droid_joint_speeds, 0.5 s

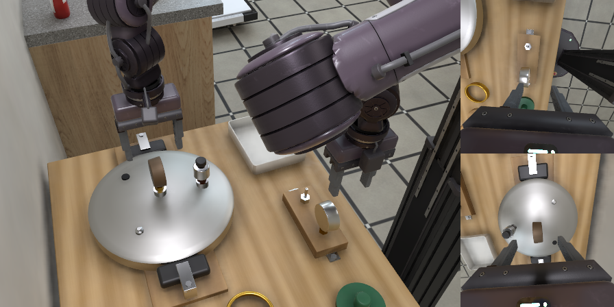R joints 71 3 -87 54 -80 -16 34, 531 3 192, 0 0 -100, 97 25 0, 84. L joints 74 18 -128 128 -64 -39 122, 173 89 152, 0 0 -100, -97 -26 0, 56. Torso joints 945. Base. Camera 437 628 779, -6 -71 -70, -100 8 0

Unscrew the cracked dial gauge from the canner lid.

[-0.18, -0.18, -0.16, -0.45, 0.32, 0.05, -0.27, 0.24, 0.00, 0.00, 0.00, 0.00, 0.00, 0.00, 0.00, 0.49, 0.001, 0.000, 0.000, 0.000]
